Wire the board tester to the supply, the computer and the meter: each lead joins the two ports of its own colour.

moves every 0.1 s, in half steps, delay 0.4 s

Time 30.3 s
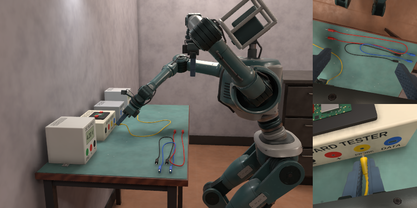C514 R449611618436577507511500599011e533540663 L539542570500600500490500401110e541500496

R481496502499500506500
R478496502
R477496503
hold
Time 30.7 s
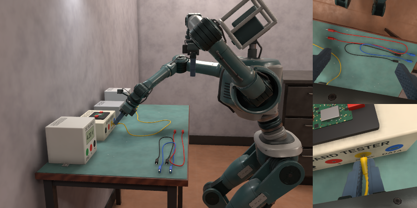C514 R447610618437577507511500599011e533541662 L540542570500600500490500401110e541500496

hold
R491498502501500504500
R500498500500500503500
R503498500
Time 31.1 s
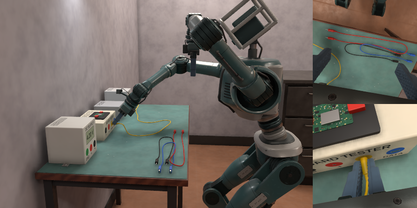C514 R446610618437577507511500599011e532541661 L540542570500600500490500401110e541500496

hold
hold
R500498500500500500514
R500496500
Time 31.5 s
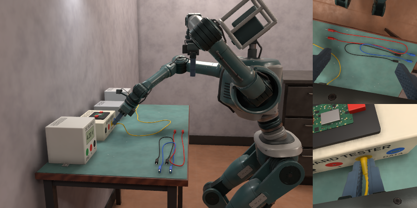C514 R446611618437577507511500599011e532541662 L539542570500600500490500401110e541500496

R509478498
R522460495500496500500
R542444482501480502500e522452531
R558444467501462502500
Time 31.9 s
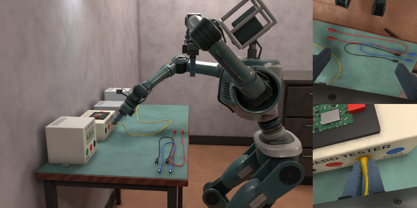C514 R446610618436577507511500599017e533541662 L539542570500600500490500401110e541500496

R564466455500446503500
R563490451498436504500
R560502447498434504500
R562502446497434502500
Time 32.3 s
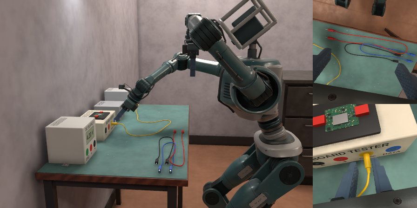C514 R452601615435576500501500600025e537533668 L539542570500600500490500401110e541500496

R562504446497434502500e515498522
R560502447497434502500e509510518
R560500447497434502500e505530519
R562502449497432502500
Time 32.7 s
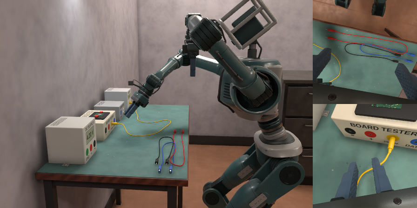C514 R466598604440575470455500589025e542533678 L539542570500600500490500401110e541500496

R564504449497432502500
R568504447497434502500
R574510439497442502500
R581516434497456502500
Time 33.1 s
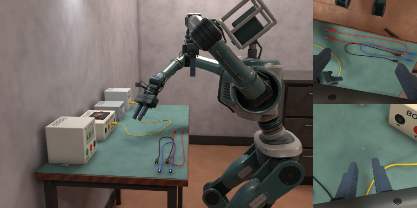C514 R479599592461573444418500557025e543538681 L539542570500600500490500401110e541500496

R569518446498474501500
R546514464500490500500
R524508481
hold
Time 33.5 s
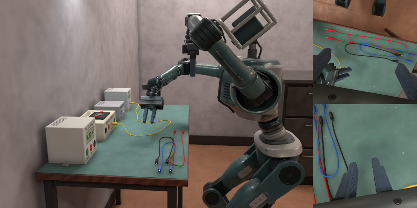C514 R495601580490571431401500515025e541549679 L539542570500600500490500401110e541500496

hold
hold
B500502500
B500506500
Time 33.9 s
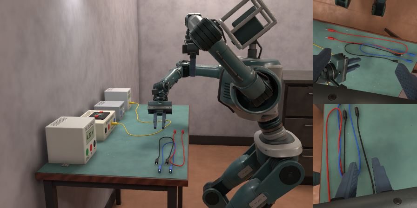C514 R503603573495571430400500507025e539549677 L539542570500600500490500401110e541500496

B500512500
B500518500
B500524500
B500528499
B500531499
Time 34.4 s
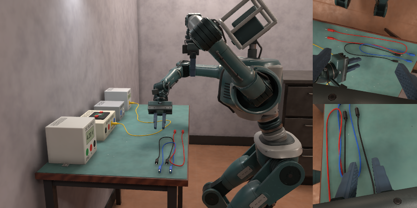C514 R503603571495571430400500507025e539549675 L539542568500600500490500401110e541500494

B500534500
B500534500
B500534500
B500532499
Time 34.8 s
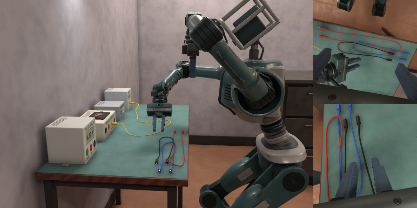C514 R502603561495571430400500507025e538549663 L538542558500600500489500401110e540500482

B500529499
B499526500
B499522500
R500500500 B500516500
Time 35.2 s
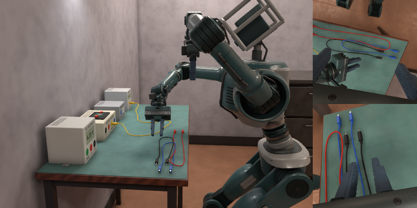C514 R500603546495571430400500507025e536549648 L536542543500600500489500401110e538500467

B501509500
hold
hold
hold
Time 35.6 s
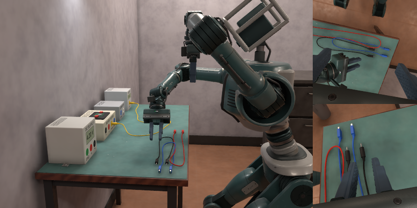C514 R500603535495571430400500508025e536549638 L536542532500600500489500401110e537500457

hold
hold
R503516488
R505534473
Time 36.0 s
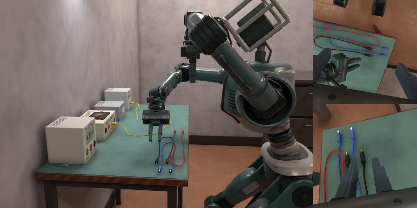C514 R499603534495571430400500508025e535549638 L535542531500600500489500401110e537500457

R507556457500498500500
R507566451
R508560461
R503544478498500501500
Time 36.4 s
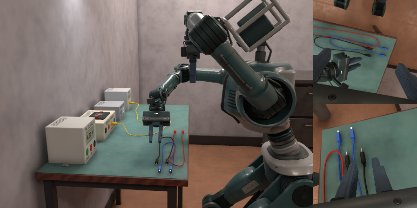C514 R500607531495571430400500507025e534550635 L535542531500600500489500401110e537500457

R500524490
hold
R499504498500500500475
R499504498
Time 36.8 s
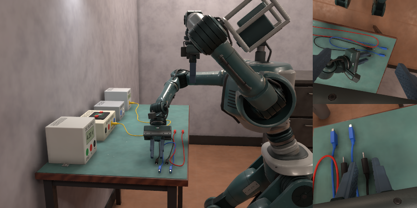C514 R501619522495571430400500506025e530557627 L535542530500600500489500401110e537500457

hold
hold
hold
hold
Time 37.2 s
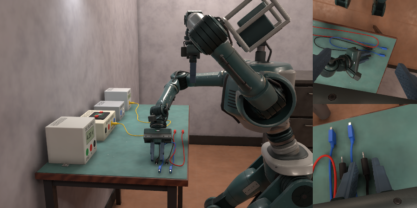C514 R501620522496571429400500506015e530558627 L535542531500600500489500401110e537500457

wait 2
R497478505500504500500
R488454514500508500500
R475434533502522499500
R462428552502536499500
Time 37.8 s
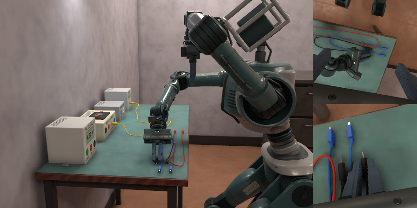C514 R501620522495571429400500506011e530558627 L535542530500600500489500401110e537500457

R450450572500548500500e527414537
R445480582500556500500e528438536
R443496586500562497500e528486542
R441500590500566497500
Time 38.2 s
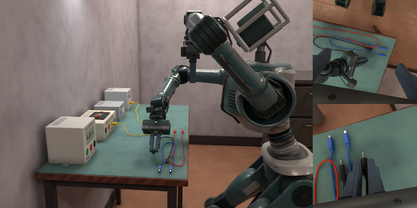C514 R495607529484571431403500523011e533546633 L535542530500600500489500401110e537500457

R438500592500566500500
R438500592500566500500
R441502593500566500500
R441500593501566502500e504514505
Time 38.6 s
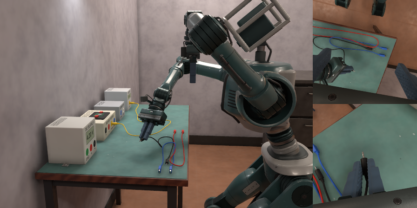C514 R483605548456571445422500563011e539540641 L535542531500600500489500401110e537500457

R441500593500566500500e496506495
R438500592502566499500e491504489
R433512583502558499500e482512481 Le500498500
R426526571500548500500e477518470
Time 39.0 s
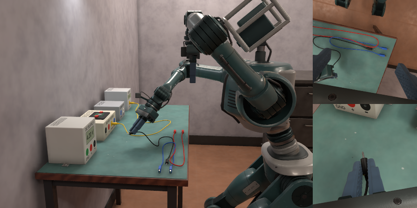C514 R470605569435571473462500593011e542545646 L535542531500600500489500401110e537500457

R436528545500530500500e478520472
R455528520500512500500e481522476
R477516506e489508483
R493510501501500502500e496506495
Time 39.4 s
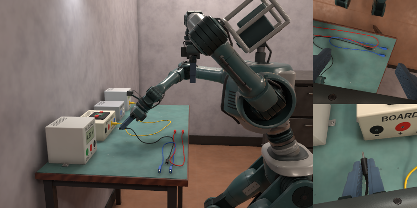C514 R455607587430571504505500600011e538548642 L535542531500600500489500401110e537500457

hold
hold
R494498502
R488498504
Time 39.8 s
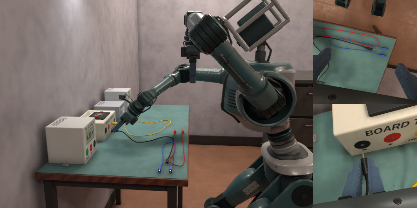C514 R449611590430571508511500599011e536550639 L535542530500600500489500401110e537500457

R487498503
R486498501
R484498502
R484498502
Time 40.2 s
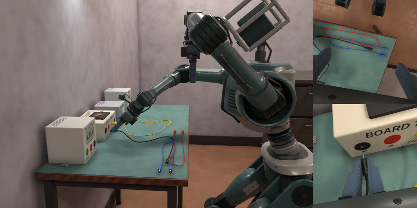C514 R448611591430571508511499599011e536551639 L535542531500600500489500401110e537499457

R482496499500500503500
R478496502
R476496501499498506500
R473496501
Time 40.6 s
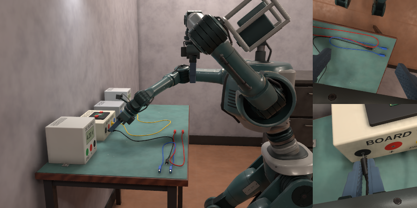C514 R445611591430571508511500599011e535551637 L535542531500600500489500401110e537499457

R474496503
R483496501501500504500
R493496501500500503500
R502498499
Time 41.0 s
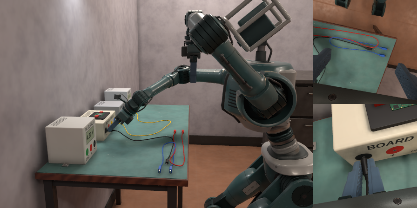C514 R443611591430571508511500599011e534552636 L536542531500600500489500401110e537499457

R504498499500500500500
R503498498500500500500
hold
hold
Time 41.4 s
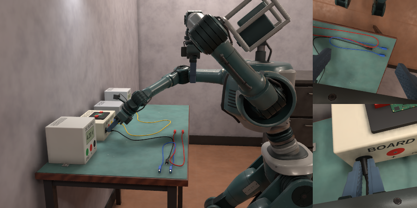C514 R443611591430571508511500599011e534552636 L535542531500600500489500401110e537499457

R502498499500500500514
R502496499
R509478498499498498500
R523458494499496498500e511472517
R547444476500480500500e523460533
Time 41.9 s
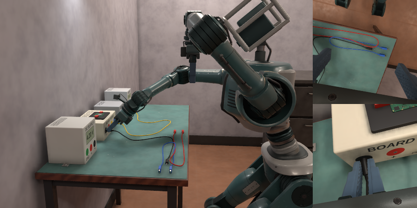C514 R443611591430571508511500599012e534552636 L535542531500600500489500401110e537499457

R568446454500460500500e533466545
R577466439500446500500e536478546
R577490429498436501500e530486535
R577504424498432501500e526496530
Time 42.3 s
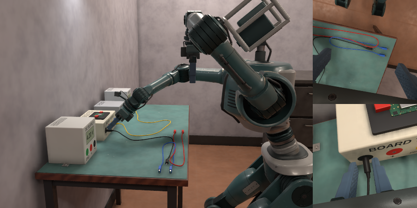C514 R446604590430571505508500600025e537546640 L535542531500600500489500401110e537500457

R577502424500430500500e519494521
R579502425500430500500e513492513
R579502425498430501500e505490503
R577502427498432501500e496498495
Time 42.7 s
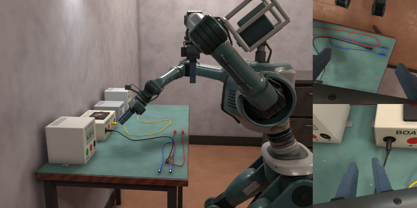C514 R463598576434571476466500594025e544543648 L535542530500600500489500401110e537500457

R579500425500432500500e489512489
R580504424500432500500
R582506423499434498500
R583518424499446498500
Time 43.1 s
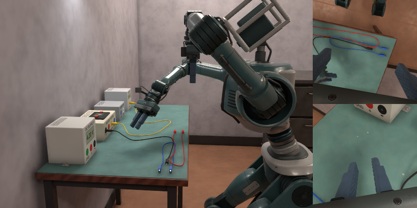C514 R480599559454571446423500564025e545541649 L535542531500600500489500401110e537500457

R582532426498460501500
R565534441498478501500
R542526462
R522516483
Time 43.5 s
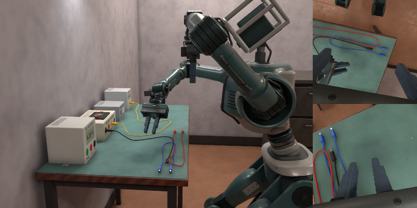C514 R497600543486571431402501521025e540548644 L535542531500600500489500401110e537500457

R506504495500500500500
hold
hold
hold
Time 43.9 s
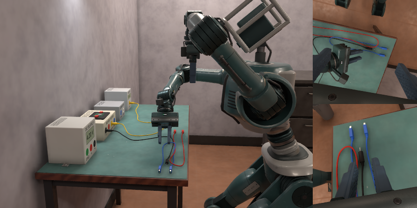C514 R510607531495570429400500507025e536551639 L535542530500600500489500401110e537500457

hold
R501510489500500500497
R504522476e485502478
R506536465e478506462
R503546459500500500497e478514459
R501544469
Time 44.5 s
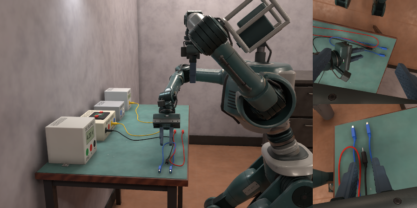C514 R510607531495570429400500507025e536551638 L535542531500600500489500401110e537500457

R499532483
R501518492
hold
hold
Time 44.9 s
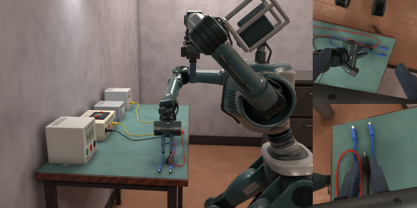C514 R511614524496570429400500506019e532553632 L535542530500600500489500401110e537500457

R500500500500500500481
hold
hold
hold
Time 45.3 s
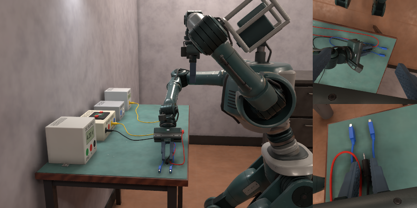C514 R511619521496570429400500506019e531555629 L535542530500600500489500401110e537500457

R497498500
R486494498
R473490495
R465492494
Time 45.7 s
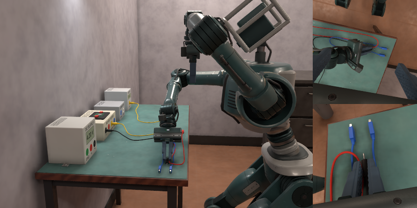C514 R511619521496570429400500506011e531555629 L535542531500600500489500401110e537500457

R462498494
R462506494
R468512495500500500512
R482508496
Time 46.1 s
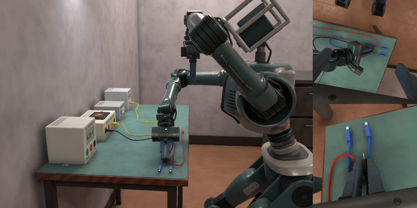C514 R507617521496571429400500506011e530556628 L535542531500600500489500401110e537500457

hold
hold
hold
hold
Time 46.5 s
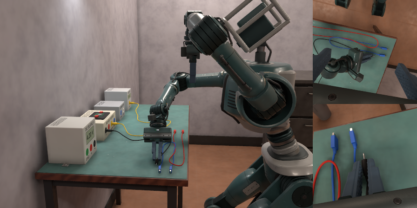C514 R500619520496571429400501506019e530560625 L535542530500600500489500401110e537500457

R503502500500504500500
R506504501500510500496
R504508502500512500500
R501508502500510500500
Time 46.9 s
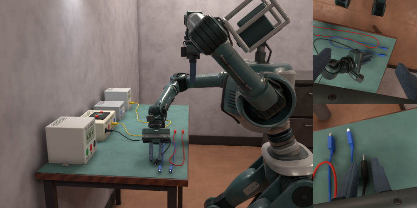C514 R499619520496571429400501506023e530560625 L535542530500600500489500401110e537500457

R503504500500506500500
hold
R500500500
R500500500500500500481
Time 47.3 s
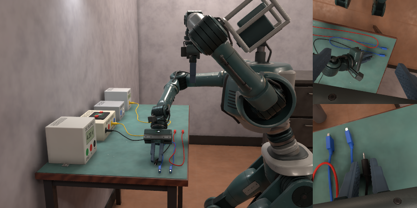C514 R500620520491570430401500514019e529557625 L535542531500600500489500401110e537500457

hold
R500500500
hold
hold
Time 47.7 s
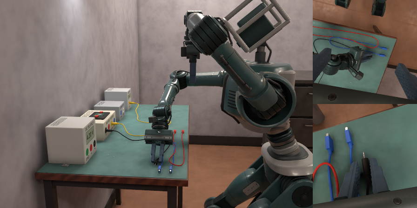C514 R500620520490570430401500515015e529557625 L535542531500600500489500401110e537500457

hold
R494474502500504500500
R488446507500510500500e501454507
R468428518500526500500
R447430526502544499500
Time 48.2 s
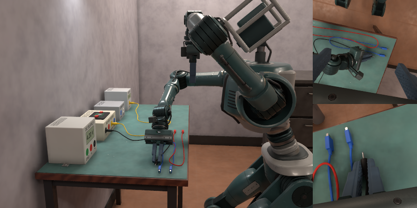C514 R500620520490570430401500515011e529557625 L535542530500600500489500401110e537500457

R436456532502558499500e505460503
R432486536502564499500
R426498538500568500500
R424500539500570500500
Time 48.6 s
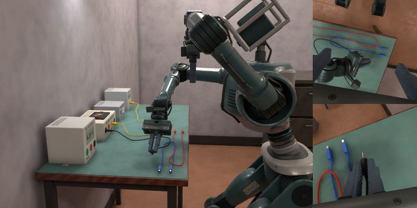C514 R493606524476571433406500534011e530543627 L535542531500600500489500401110e537499457

R425500541500572500500e489522476
R427502540500570500500e485516461
R427500540500570500500e484508454
R427504540500570500500
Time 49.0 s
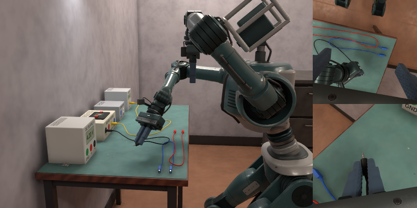C514 R478604532447571453434500575011e530546626 L535542531500600500489500401110e537500457

R421510539500564500500
R414522537500556500500
R426530525500538500500
R447530511500516500500
